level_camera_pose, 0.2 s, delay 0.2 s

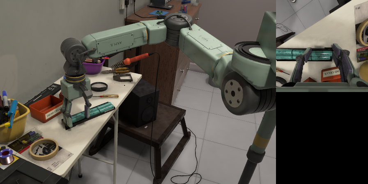R -179 548 746, 0 100 0, -75 0 -66, 64. Camera 586, 3 50 86, 100 -6 0
R455637437500600500425500434064

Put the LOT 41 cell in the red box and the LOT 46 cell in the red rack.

R451628439499600500419499442054
